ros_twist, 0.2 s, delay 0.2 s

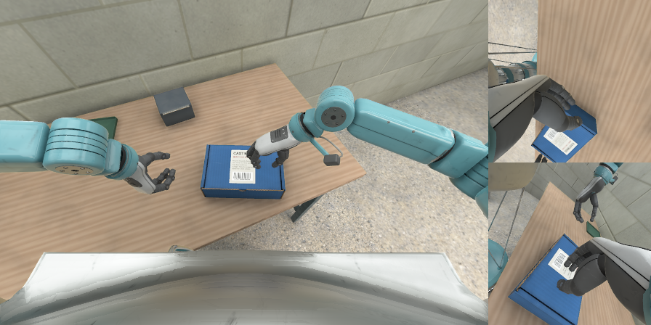R 378 -61 137, 0 2 -100, 3 100 2, 30, tips 15 25 124, 21 69 125, 4 69 125. L 362 200 161, 75 -29 -60, 62 -2 79, 27, tips 15 -26 125, 21 -68 125, 4 -67 126. Base. Head 0 60. Camera 119 0 595, 50 0 -87, 0 -100 0

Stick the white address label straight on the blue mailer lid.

right_twist: {linear: {x: 0.037, y: -0.193, z: 0.053}, angular: {x: 0.00, y: 0.00, z: 0.00}}
right_gripper: {position: 0.029}
right_thumb: {thumb_x: 0.000, thumb_y: 0.000, thumb_z: 0.000}
right_index: {index_x: 0.000, index_y: 0.000, index_z: 0.000}
right_middle: {middle_x: 0.000, middle_y: 0.000, middle_z: 0.000}
left_twist: {linear: {x: 0.000, y: 0.000, z: 0.000}, angular: {x: 0.00, y: 0.00, z: 0.00}}
left_gripper: {position: 0.027}
left_thumb: {thumb_x: 0.000, thumb_y: 0.000, thumb_z: 0.000}
left_index: {index_x: 0.000, index_y: 0.000, index_z: 0.000}
left_middle: {middle_x: 0.000, middle_y: 0.000, middle_z: 0.000}
cmd_vel: {linear: {x: 0.000, y: 0.000}, angular: {z: 0.00}}
head: {pan: 0.00, tilt: 0.00}
